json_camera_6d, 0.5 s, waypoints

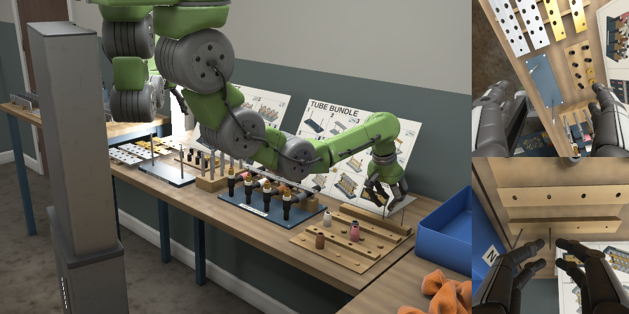R 431 124 1359, 24 79 56, -71 -25 66, 16, tips 18 -16 147, 18 16 146, -18 16 146, -18 -15 146. L -255 -159 1716, 0 93 36, 92 -14 37, 126, tips 18 74 147, 18 -74 147, -18 -74 147, -18 74 147. Base. Camera 1529, 0 -93 -35
{"right": {"position": [0.431, 0.124, 1.359], "rotation": [-0.660, 0.560, -0.500, -0.710, -0.248, 0.659], "gripper": 0.016, "thumb": [0.018, -0.016, 0.147], "index": [0.018, 0.016, 0.146], "middle": [-0.018, 0.016, 0.146], "ring": [-0.018, -0.015, 0.146]}, "left": {"position": [-0.255, -0.159, 1.716], "rotation": [-0.395, -0.326, 0.859, 0.919, -0.142, 0.369], "gripper": 0.126, "thumb": [0.018, 0.074, 0.147], "index": [0.018, -0.074, 0.147], "middle": [-0.018, -0.074, 0.147], "ring": [-0.018, 0.074, 0.147]}, "base": [0.000, 0.000, 0.000]}

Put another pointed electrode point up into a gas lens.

{"right": {"position": [0.431, 0.124, 1.358], "rotation": [-0.660, 0.560, -0.500, -0.710, -0.248, 0.659], "gripper": 0.003, "thumb": [0.018, -0.009, 0.146], "index": [0.018, 0.009, 0.146], "middle": [-0.018, 0.010, 0.146], "ring": [-0.018, -0.010, 0.146]}, "left": {"position": [-0.255, -0.159, 1.716], "rotation": [-0.395, -0.326, 0.859, 0.919, -0.142, 0.369], "gripper": 0.126, "thumb": [0.018, 0.074, 0.147], "index": [0.018, -0.074, 0.147], "middle": [-0.018, -0.074, 0.147], "ring": [-0.018, 0.074, 0.147]}, "base": [0.000, 0.000, 0.000]}
